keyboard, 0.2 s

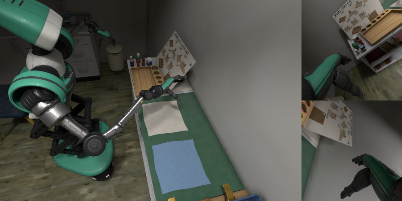R 201 639 633, 92 38 -4, 20 -38 90, 96, tips 15 -12 123, 21 106 124, 4 106 125, -13 107 122, -28 104 102. L -320 703 1166, 0 100 0, -98 0 -22, 96, tips 15 12 123, 21 -106 124, 4 -106 125, -13 -107 122, -28 -104 102. Base. Camera 863, 4 76 65, 100 -5 0

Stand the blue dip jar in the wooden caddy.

R> d3 f28 s40 i7 e9 j15
